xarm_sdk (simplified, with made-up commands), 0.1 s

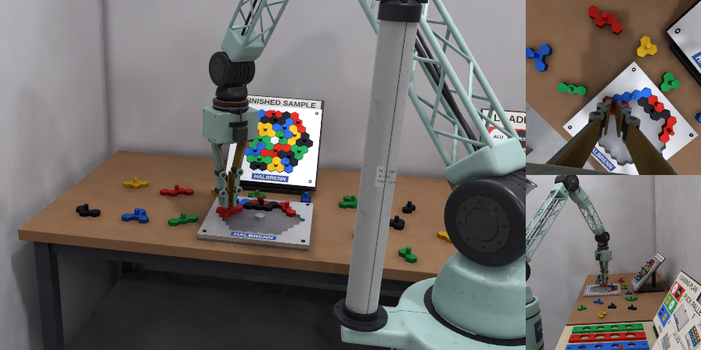R 510 525 57, 0 0 -100, 63 -77 0, 11. Base. Camera -827 306 609, 94 9 -34, 12 -99 5
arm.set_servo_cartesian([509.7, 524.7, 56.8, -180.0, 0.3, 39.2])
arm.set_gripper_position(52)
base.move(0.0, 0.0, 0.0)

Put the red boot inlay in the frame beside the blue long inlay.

arm.set_servo_cartesian([509.6, 526.4, 51.7, -179.9, 0.3, 39.1])
arm.set_gripper_position(1)
base.move(0.0, -0.2, 0.0)
